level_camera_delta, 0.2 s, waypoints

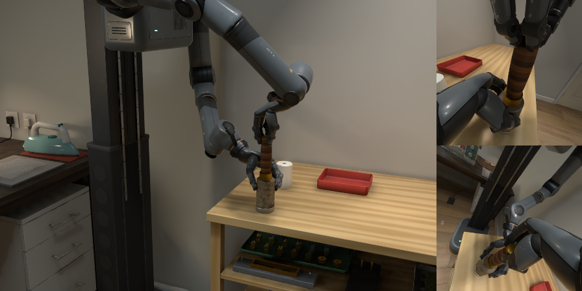R 141 374 1365, 0 100 1, -56 -1 83, 18, tips 17 33 122, 25 64 124, 6 71 124, -14 62 121. L 145 519 1376, 11 72 -69, -99 -1 -16, 46, tips 17 -16 124, 26 -78 125, 6 -80 124, -15 -74 120. Base. Camera 601, 0 28 96, 100 0 0

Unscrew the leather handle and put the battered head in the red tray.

R506498499499420501486t507538479i498474489m500485495r500500500 L500500501499500500485t505454483i498528492m500516496r501507499 B500500500
